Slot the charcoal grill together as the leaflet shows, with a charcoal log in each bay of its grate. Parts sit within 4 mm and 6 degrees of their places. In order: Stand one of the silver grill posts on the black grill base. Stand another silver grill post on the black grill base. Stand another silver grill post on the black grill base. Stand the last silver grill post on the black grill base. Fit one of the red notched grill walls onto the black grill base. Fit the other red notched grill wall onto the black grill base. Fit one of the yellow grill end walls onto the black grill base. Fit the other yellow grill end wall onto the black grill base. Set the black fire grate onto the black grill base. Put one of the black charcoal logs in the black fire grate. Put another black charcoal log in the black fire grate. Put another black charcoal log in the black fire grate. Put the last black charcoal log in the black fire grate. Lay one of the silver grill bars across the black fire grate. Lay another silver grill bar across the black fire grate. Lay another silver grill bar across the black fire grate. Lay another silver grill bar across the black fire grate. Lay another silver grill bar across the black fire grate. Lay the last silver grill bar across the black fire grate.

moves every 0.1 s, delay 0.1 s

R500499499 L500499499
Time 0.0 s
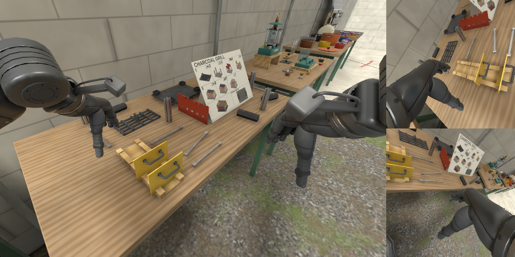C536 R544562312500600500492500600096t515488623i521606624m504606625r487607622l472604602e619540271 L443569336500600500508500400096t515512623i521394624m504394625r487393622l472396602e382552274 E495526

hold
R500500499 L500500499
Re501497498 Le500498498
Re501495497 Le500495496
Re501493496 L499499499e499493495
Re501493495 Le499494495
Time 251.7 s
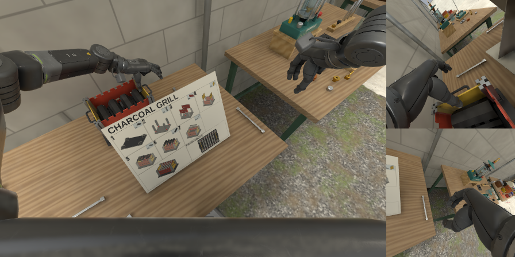C558 R571588345500600500509500600040t515519624i524575626m506574625r490540566l478539560e628538267 L449633392517598512421521442090t515506625i523401625m507400625r490459566l479461560e400556309 E500558

L499507499
L499504499t501499499
L499501499
L499499498
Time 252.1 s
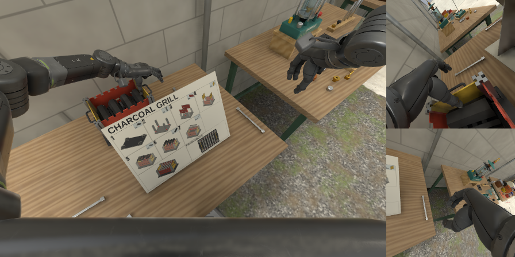C558 R571588345500600500509500600040t515519624i524575626m506574625r490540566l478539560e628538267 L449637393517598512421521442090t515506625i523401625m507400625r490459566l479461560e401559310 E500558

L498498498t500501500
L497498498
hold
hold
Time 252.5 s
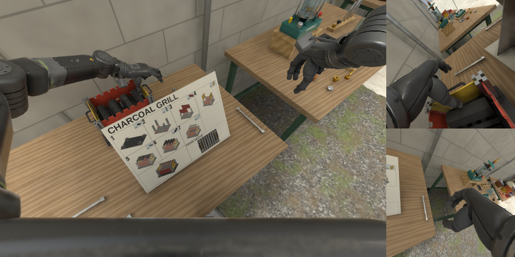C558 R571588345500600500509500600040t515519624i524575626m506574625r490540566l478539560e628538267 L449637392517598512421521442090t515506624i523401625m507400625r490459566l479461560e401559309 E500558

L499498499
L500495499
L500491499
L501483499
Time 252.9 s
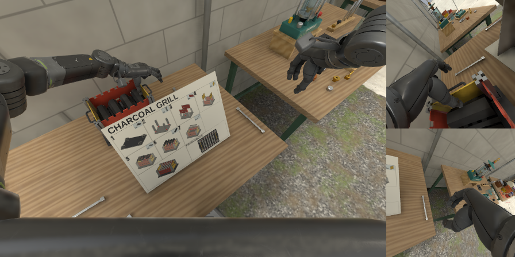C558 R571588345500600500509500600040t515519624i524575626m506574625r490540566l478539560e628538267 L449636392517598512421521442090t515506624i523401625m507400625r490459566l479461560e400558309 E500558

L500475499
L497469497
L493470494
L484477488
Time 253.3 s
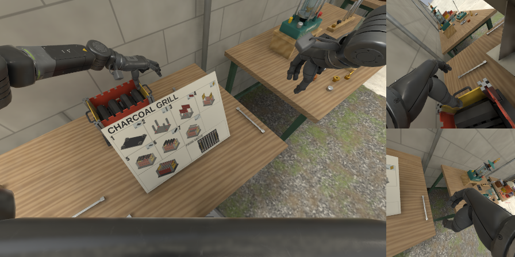C558 R571588345500600500509500600040t515519624i524575626m506574625r490540566l478539560e628538267 L448627392517598513421521442090t515506624i523401625m507400625r490459566l479461560e398552308 E500558

L476484482
L471490478
L472491479
L478493483
